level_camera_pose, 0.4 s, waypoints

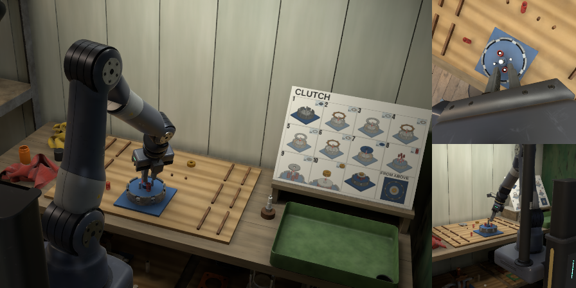R -148 831 1263, -16 93 34, 89 -1 46, 19. Base. Camera 938, 3 49 87, 100 -6 0
R463708566484593534589499546019 B500500500

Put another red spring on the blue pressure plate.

R463701576491592538596499527019
